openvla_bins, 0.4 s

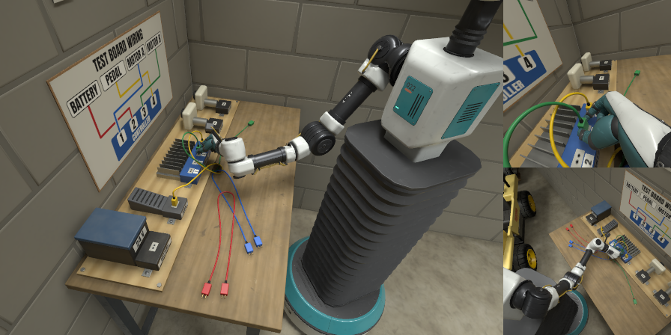R -201 -74 1093, -78 35 53, 19 -67 72, 6, tips 17 32 124, 17 62 126, 7 45 63, -10 43 56, -22 42 51. Base. Camera 782, 6 -73 -68

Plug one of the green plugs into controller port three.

127 131 130 129 120 123 0 130 148 115 132 110 115 128 128 128 128 128 128 128 128 128 128 128 128
